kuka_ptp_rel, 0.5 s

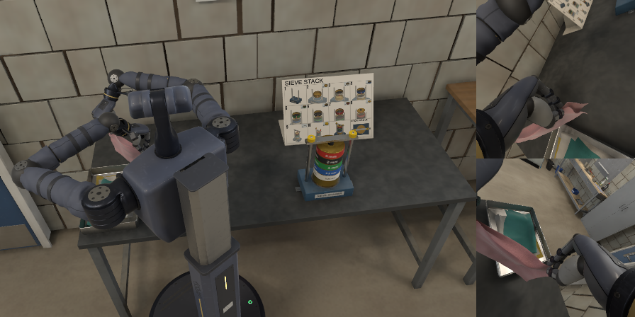R joints 84 23 -78 66 114 -76 -59, 589 -37 218, -1 3 -100, -15 99 3, 0, tips 17 29 124, 24 44 123, 6 45 124, -10 43 56, -22 42 51. L joints 85 22 -83 114 80 -58 12, 397 -87 218, 0 -2 -100, -16 99 -2, 0, tips 16 -29 123, 20 -44 123, 6 -42 123, -10 -43 56, -22 -42 51. Torso joints 662. Base. Camera -784 446 1324, 55 -47 -69, -67 -74 -3

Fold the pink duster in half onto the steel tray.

R: PTP_REL {A1 0.71, A2 -4.04, A3 -1.26, A4 -0.24, A5 -4.95, A6 7.36, A7 12.48}
L: PTP_REL {A1 -2.92, A2 12.44, A3 4.04, A4 1.45, A5 14.73, A6 -2.49, A7 -25.17}
